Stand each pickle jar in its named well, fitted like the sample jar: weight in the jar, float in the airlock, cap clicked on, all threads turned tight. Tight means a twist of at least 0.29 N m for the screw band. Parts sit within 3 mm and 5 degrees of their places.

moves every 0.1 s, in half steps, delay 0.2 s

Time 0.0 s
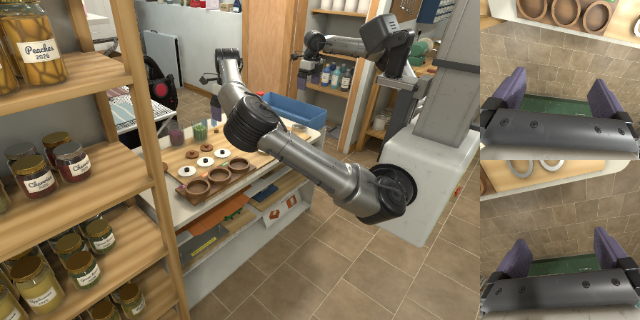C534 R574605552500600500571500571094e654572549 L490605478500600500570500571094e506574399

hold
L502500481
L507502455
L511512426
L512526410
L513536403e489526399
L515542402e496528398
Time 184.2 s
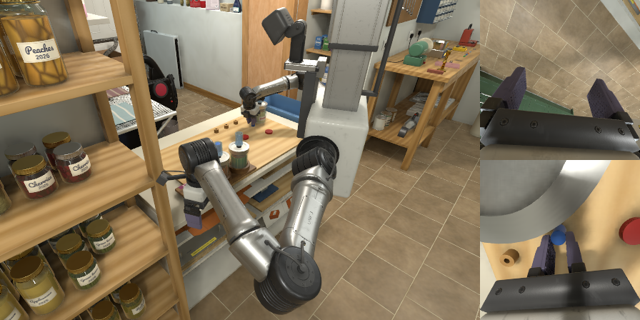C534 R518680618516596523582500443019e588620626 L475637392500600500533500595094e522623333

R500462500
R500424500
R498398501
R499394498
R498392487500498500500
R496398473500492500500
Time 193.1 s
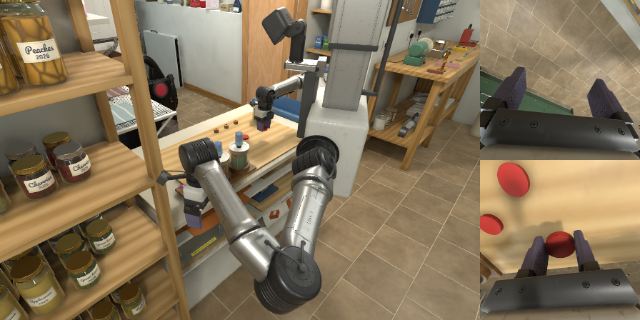C534 R528668575500600500570500571041e589617626 L475637392500600500533500595094e522623333

R457444410
R457444410
R457444410e386454457
R460446411e393450447
R458444412e402448443
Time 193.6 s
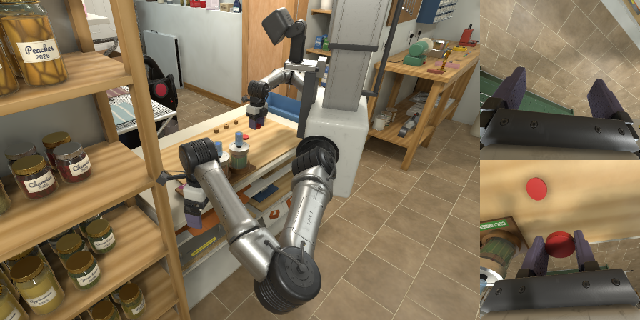C534 R518653552500600500570500571041e559608619 L475637392500600500533500595094e522623333

R457448410e405454435
R455452406e408456429
R455462402e412462422
R456470403e419466419
R463480418
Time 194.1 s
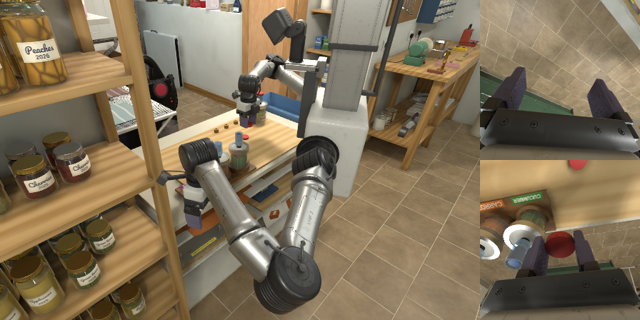C534 R506639528500600500570500571041e534595602 L475637392500600500533500595094e522623333

R471488439
R484496468
R495500489
hold
hold
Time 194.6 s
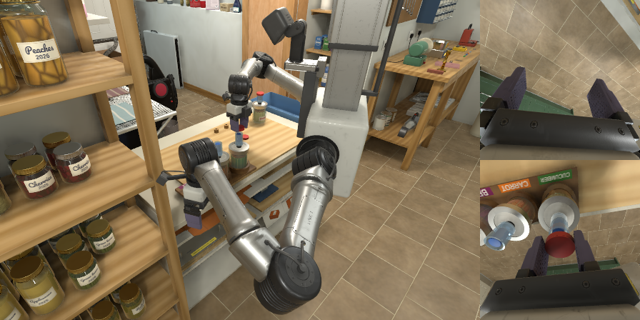C534 R499636512500600500570500571041e524592590 L475637392500600500533500595094e522623333

R499516503
R499530503
R501534502
R500528500
R500526500
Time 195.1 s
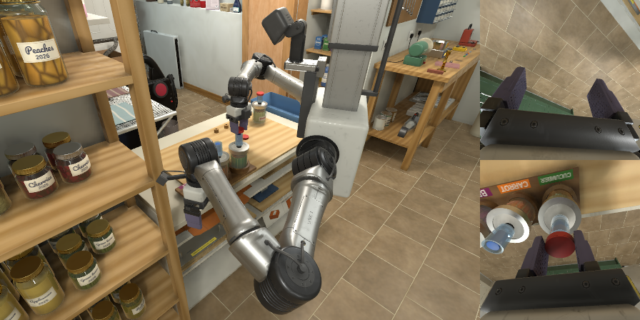C534 R499640512500600500570500571041e523595591 L475637392500600500533500595094e522623333

R504532503
R504520500
hold
hold
R503508501
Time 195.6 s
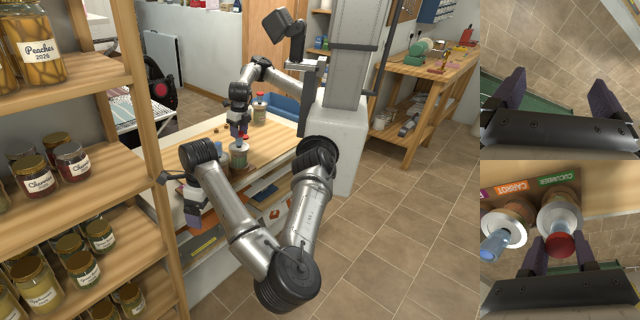C534 R499643512499600500570501571041e523597591 L475637392500600500533500595094e522623333

R500502500501500497515
R500500500
hold
hold
hold
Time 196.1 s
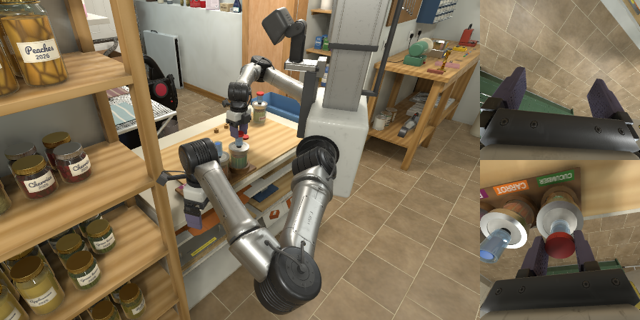C534 R499643512500600500570500571041e522597591 L475637392500600500533500595094e522623333

hold
R500494500500500500504
R500464504e511474499
R500432513
R502428541
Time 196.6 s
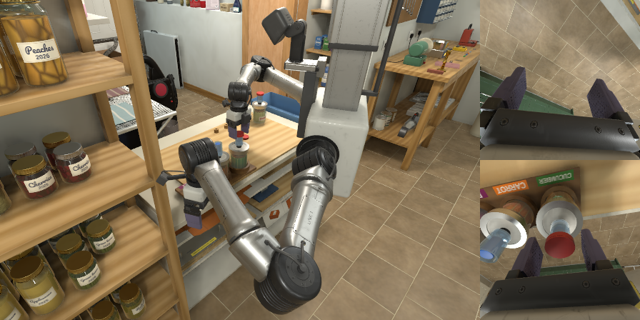C534 R499640513500600500570500571060e523595591 L475637392500600500533500595094e522623333

R507446570
R509482593
R509514598
R507550590e561540564
R506570577
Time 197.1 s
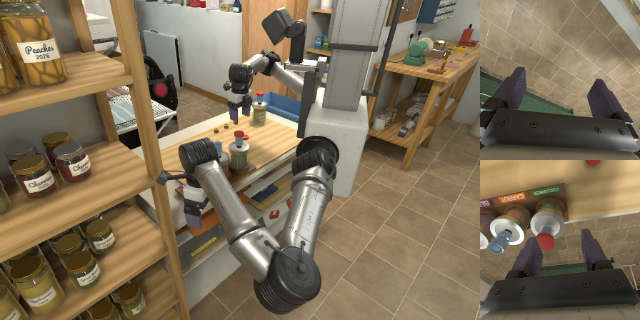C534 R500631530500600500570500571060e536594603 L475637392500600500533500595094e522623333

R505584566
R505590557
R505594553
R505594553
R505594553e541546525
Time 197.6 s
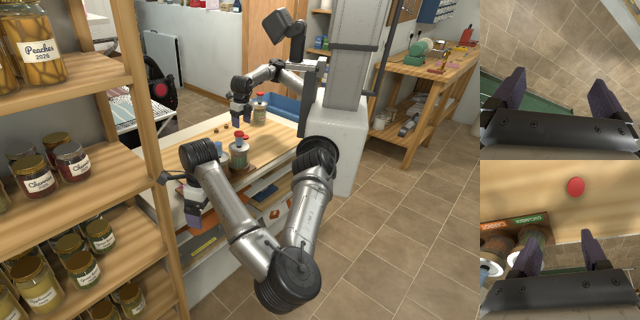C534 R502652547500600500570500571060e548608614 L475637392500600500533500595094e522623333

R504592551
R502580541
R503564530
R501538515
hold
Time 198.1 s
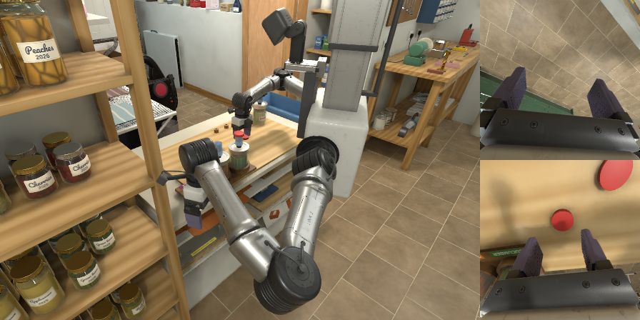C534 R503674559500600500570500571060e557619619 L475637392500600500533500595094e522623333

hold
R500500500
R502504499
R502526499
R499546498500500500493
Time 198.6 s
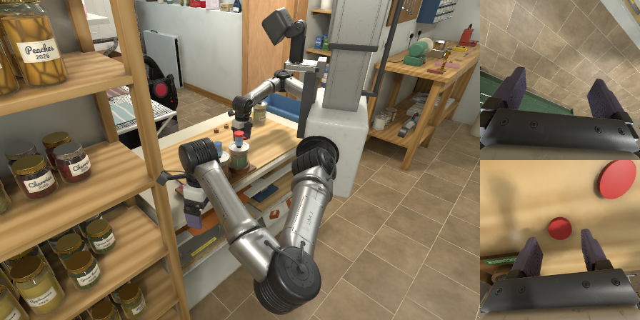C534 R503676560500600500570500571060e557620620 L475637392500600500533500595094e522623333

R499552498
R502544499
R500526500
hold
R500500500
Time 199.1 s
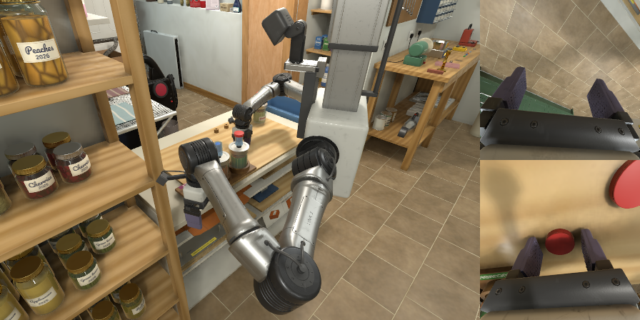C534 R503686559500600500570500571053e557626619 L475637392500600500533500595094e522623333

R501500502500502500475
hold
R500500500500500500500
hold
hold
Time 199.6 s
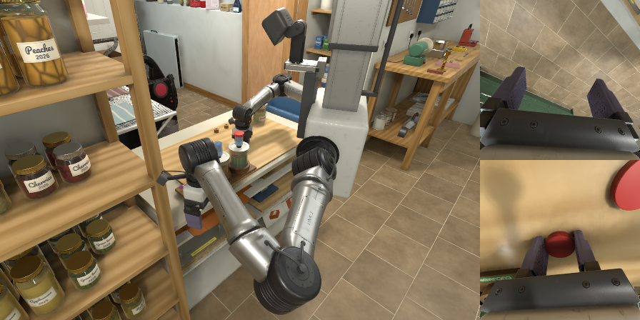C534 R503686559500600500570500571041e557626619 L475637392500600500533500595094e522623333

hold
R495464485e487480495
R488430470e473462491
R481410456e461450483
R481410447
R480408441
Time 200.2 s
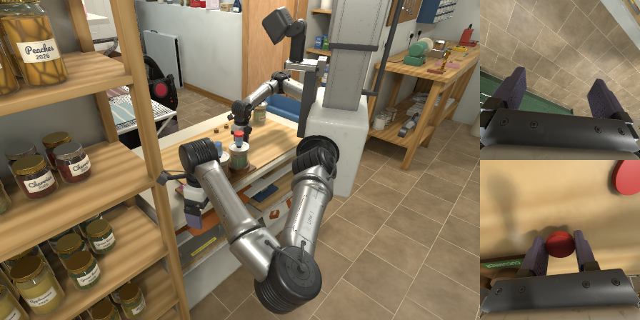C534 R501675554500600500570500571041e552620617 L475637392500600500533500595094e522623333

R478410440
R476414436
R474418432
R474422426e441448446
R472426423e443446441
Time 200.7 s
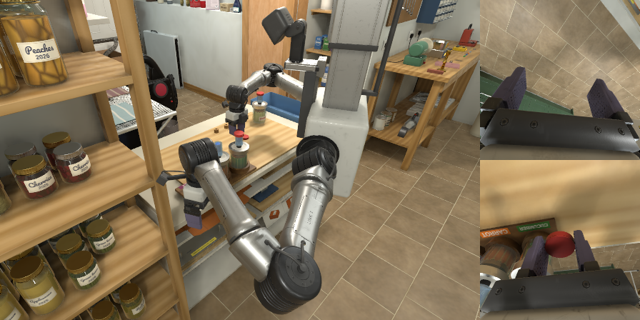C534 R495652538500600500570500571041e537608608 L475637392500600500533500595094e522623333

R468438415
R466450410
R465466404
R465480399
R463492396
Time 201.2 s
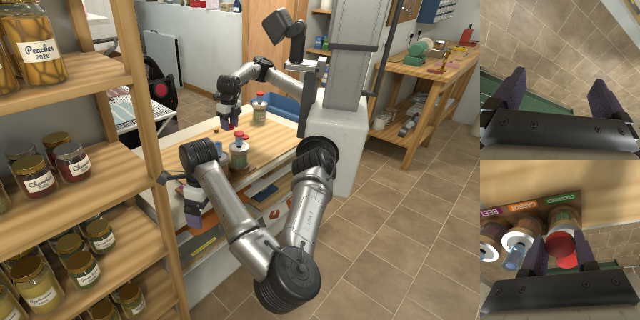C534 R487637516500600500570499571041e521597589 L475637392500600500533500595094e522623333

R463496400e450484409
R469498417e462490425
R479500441e474496446
R488502470e487500473
hold
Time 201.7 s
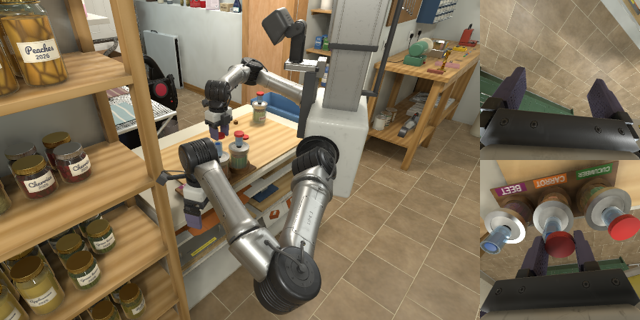C534 R479636493500600500570499571041e510594569 L475637392500600500533500595094e522623333

hold
hold
hold
R500516500
R500530500
R500534500
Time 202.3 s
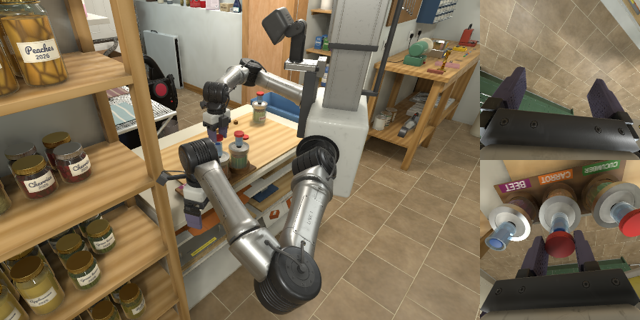C534 R478636492500600500570500571041e509594568 L475637392500600500533500595094e522623333

R500528500
R503526501
R503522501
R503522501
hold
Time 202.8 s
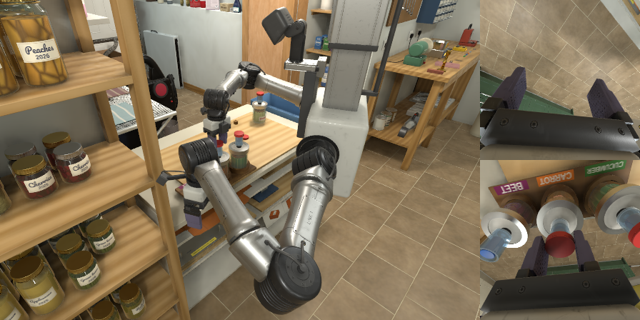C534 R478642492500600500570500571041e508598568 L475637392500600500533500595094e522623333

hold
R502510499
R500502500502500499515
R500500500
hold
hold
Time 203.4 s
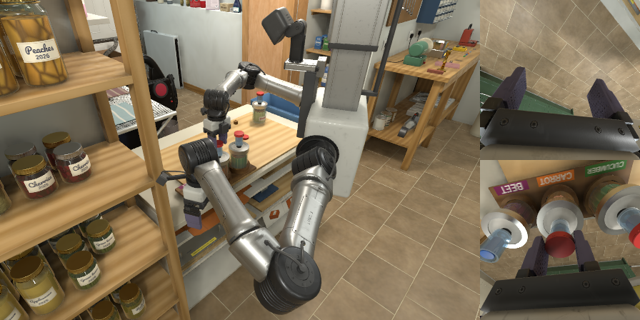C534 R478642492500600500571500571041e508598568 L475637392500600500533500595094e522623333

hold
hold
R500494500500500500504
R502462504
R503428512
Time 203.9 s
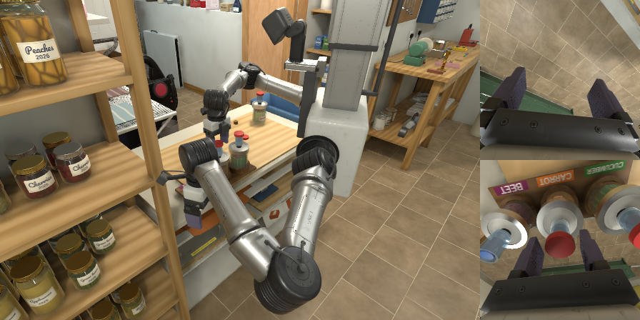C534 R478643492500600500570500571059e508598568 L475637392500600500533500595094e522623333

R513422540
R523438571
R531468598
R533494606e557504592
R532512609e563514594
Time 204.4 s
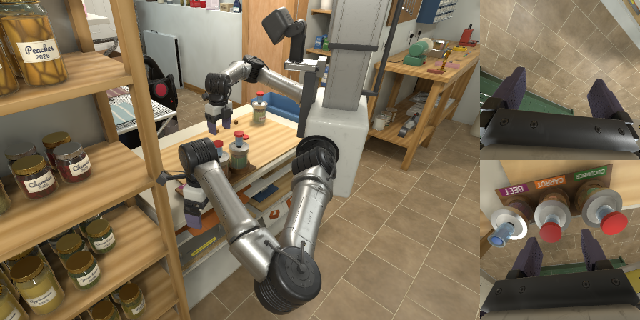C534 R482627502500600500570500571060e516591579 L475637392500600500533500595094e522623333

R534518608e568520592
R533532606
R530544601
R530556594
R530564590
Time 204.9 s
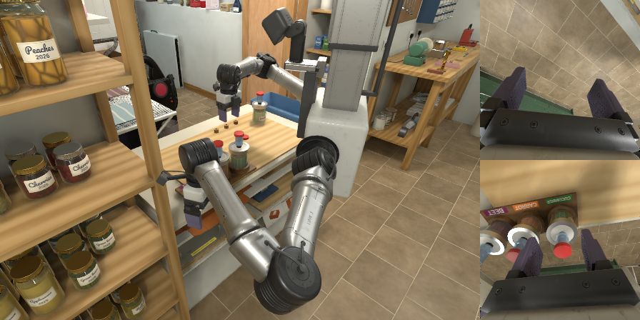C534 R490632530500600500570500571060e533598602 L475637392500600500533500595094e522623333

R529568588
R527568589e576540552
R527568589
R527566589
R527566589
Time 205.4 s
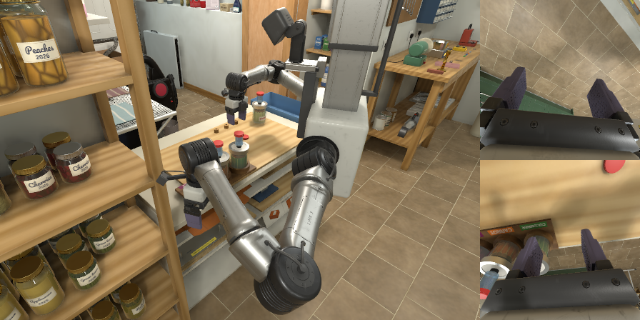C534 R497649553500600500570500571060e552609617 L475637392500600500533500595094e522623333

R526566587
R527566589
R527566585
R521564567
R515558546e537516507
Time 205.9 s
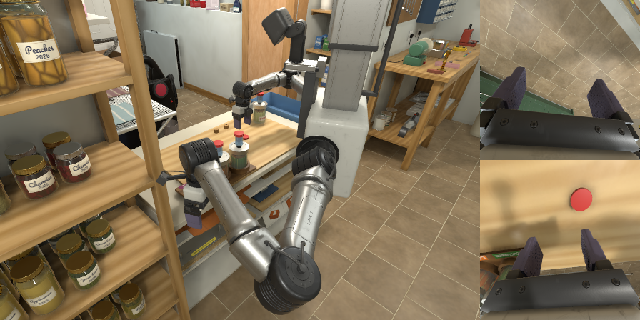C534 R504666576500600500570500571060e573619624 L475637392500600500533500595094e522623333

R507536523e517504503
hold
hold
hold
R499526498
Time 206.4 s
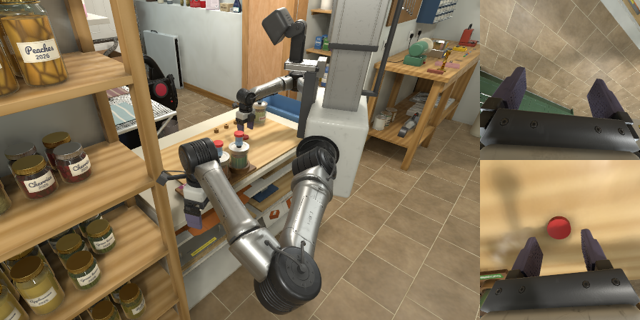C534 R507676585500600500570500571060e578621625 L475637392500600500533500595094e522623333

R497550499500500500493
R499556498
R499542498
R500524500
hold
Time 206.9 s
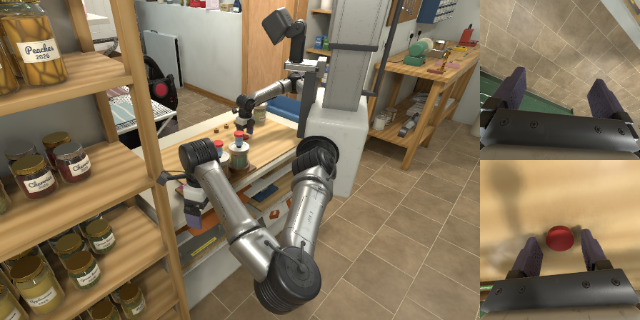C534 R507685584500600500570500571058e576625625 L475637392500600500533500595094e522623333

hold
R500500500500500500475
hold
hold
hold
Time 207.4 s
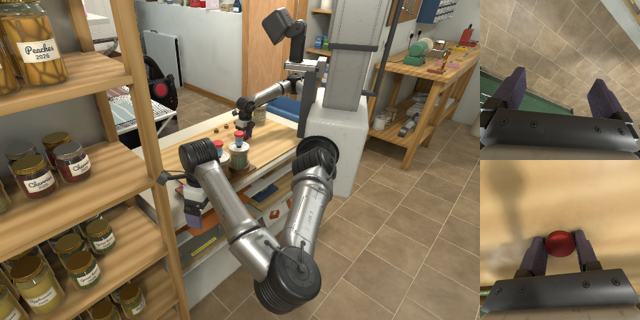C534 R507686584500600500570500571041e576625625 L475637392500600500533500595094e522623333

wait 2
R489470477
R478442453
R468428429
R465432417
R462434412e416470473
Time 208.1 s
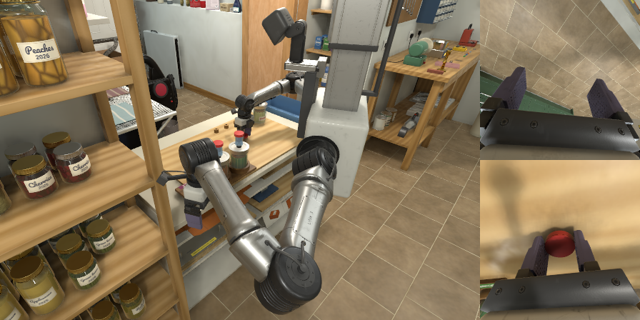C534 R504679578500600500570500571041e569623623 L475637392500600500533500595094e522623333

R461434410e414462468
R461436410
R461438410
R459440409
R459444404
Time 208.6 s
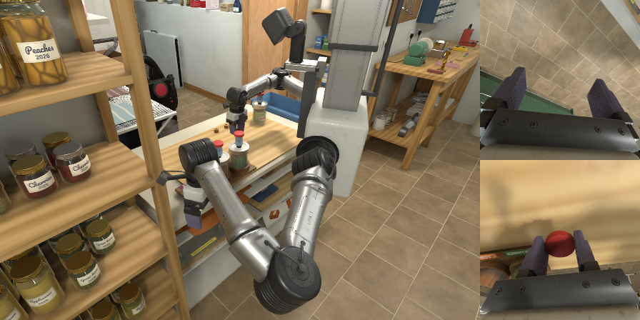C534 R494662555500600501570500571041e547614614 L475637392500600500533500595094e522623333

R458450403
R458454403e423464431
R457456401e426464424
R457456401e431468420
R457456401e435472416
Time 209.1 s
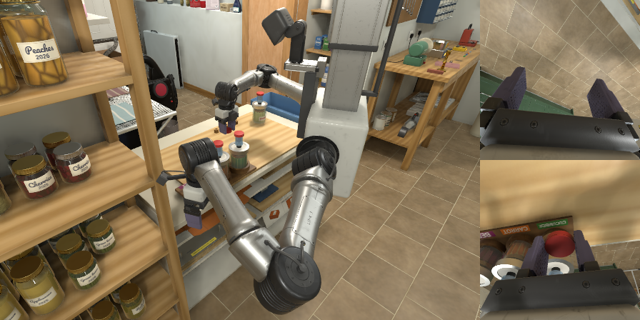C534 R484648531500600501570499571041e525606597 L475637392500600500533500595094e522623333

R457458401e443470412
R456464399e446472406
R455472397
R454484395
R454492394
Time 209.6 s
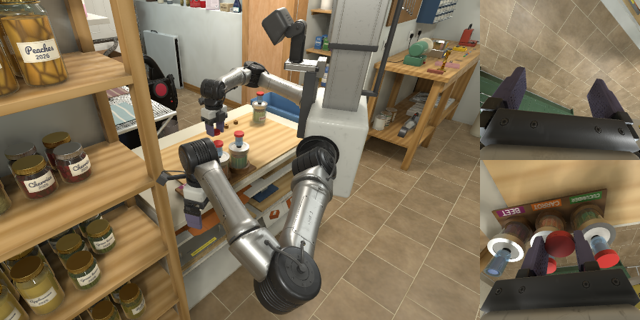C534 R472638505501600501570499571041e510599573 L475637392500600500533500595094e522623333

R454498394
R455498397
R461500414
R471500439
R485500469
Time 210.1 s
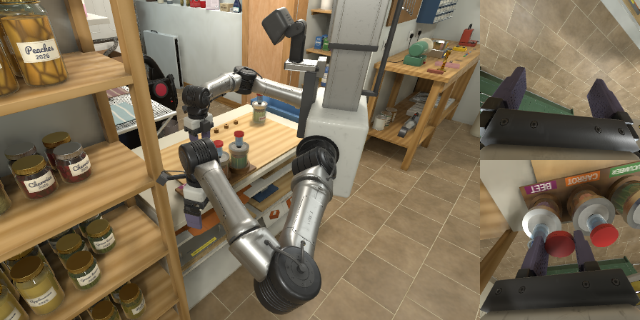C534 R461636477501600500570499571041e502598545 L475637392500600500533500595094e522623333

R496500491
hold
hold
R498516501
R498530501
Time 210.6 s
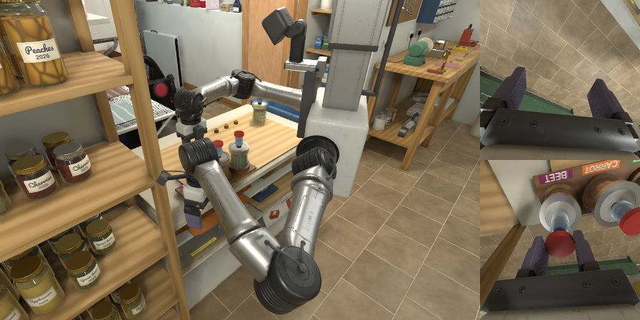C534 R458636472500600500570500571041e501598540 L475637392500600500533500595094e522623333

R501536502
R501530502
R501526502
R503522501
R503522501
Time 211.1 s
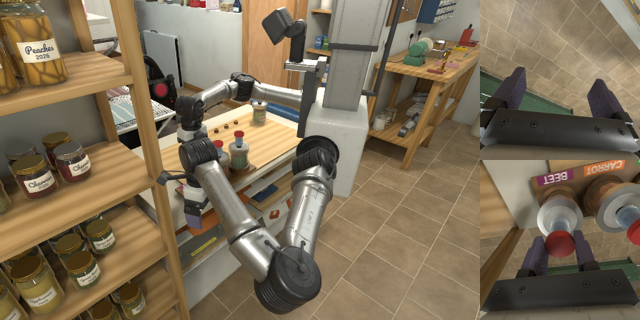C534 R458642472500600500570500571041e500602541 L475637392500600500533500595094e522623333

hold
hold
R500510500
R500502500500500500515
hold
hold
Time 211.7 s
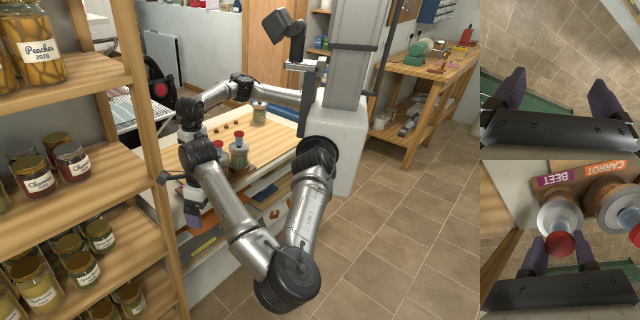C534 R458642472500600500570500571041e500602541 L475637392500600500533500595094e522623333

hold
R500500500
hold
R500494500500500500538
R500468500
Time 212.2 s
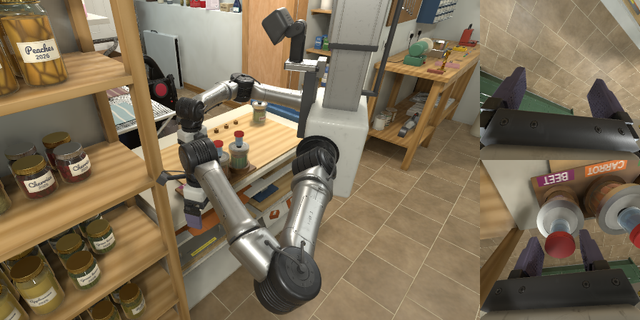C534 R458643472500600500570500571056e500602541 L475637392500600500533500595094e522623333

R504438500
R521422499
R544428499
R570450498
R588474498
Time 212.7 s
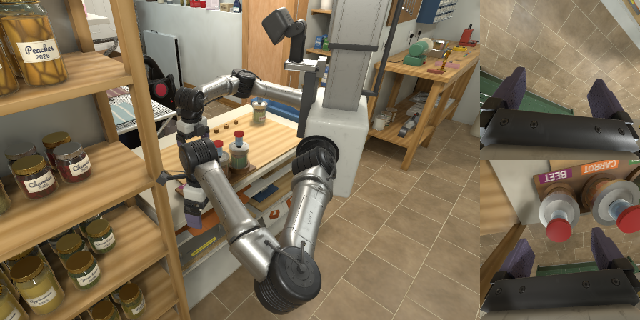C534 R461630471499600500570500571094e502594542 L475637392500600500533500595094e522623333

R597492498
R594498497e512482530
R574500498
R553502499
R527500500
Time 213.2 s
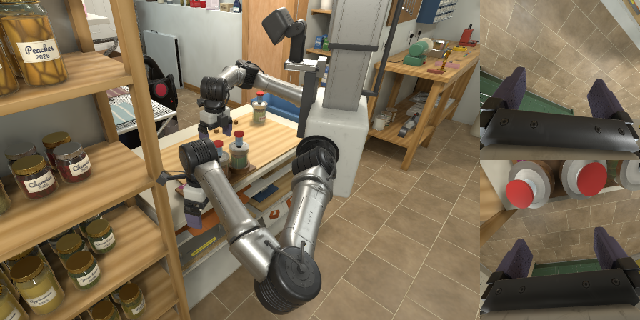C534 R483625471499600500570501571094e505589549 L475637392500600500533500595094e522623333

hold
hold
hold
hold
R500502500
hold
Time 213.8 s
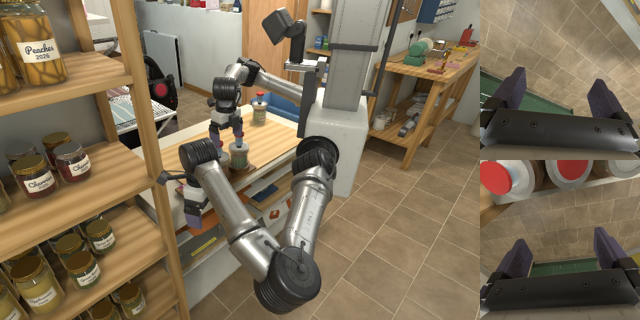C534 R488625471500600500570500571094e506589550 L475637392500600500533500595094e522623333

hold
hold
hold
hold
hold
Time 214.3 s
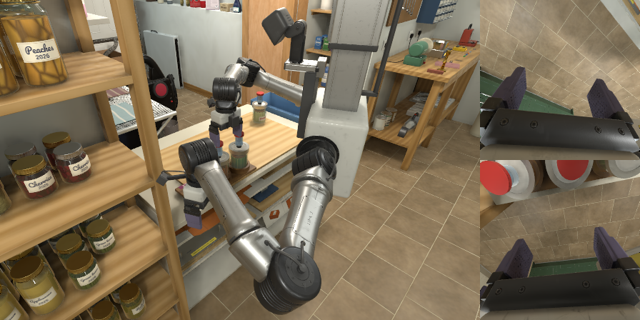C534 R488625471500600500570500571094e506589550 L475637392500600500533500595094e522623333

hold
hold
hold
